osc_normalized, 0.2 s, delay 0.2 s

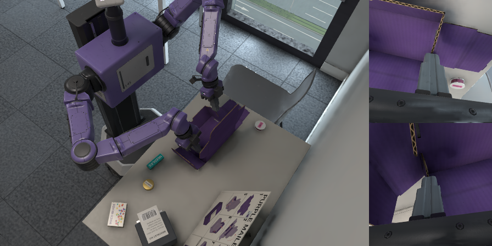R 534 -60 68, 42 19 -89, -9 98 17, 0. L 462 136 89, 40 -9 -91, 1 100 -9, 0. Base. Camera 868 -528 1230, -34 39 -86, 74 67 1

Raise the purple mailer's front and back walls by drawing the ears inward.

[0.000, 0.000, 0.000, 0.000, 0.000, 0.000, 1.00, 0.086, 0.002, -0.054, -0.002, 0.180, 0.005, 1.00, 0.000, 0.000, 0.000]
